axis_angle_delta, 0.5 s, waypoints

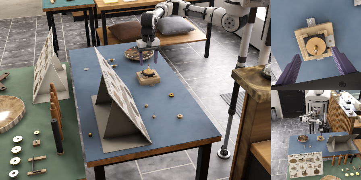R 684 129 109, 0 0 -100, 96 28 0, 65. Base. Camera 678 1563 834, 5 -85 -53, -100 -4 -3

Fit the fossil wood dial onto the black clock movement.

position: 0.2 -3.9 2.4; rotation: 0.25 -0.49 0.84 17.8; gripper: 2.7
base: 0.0 0.0 0.0
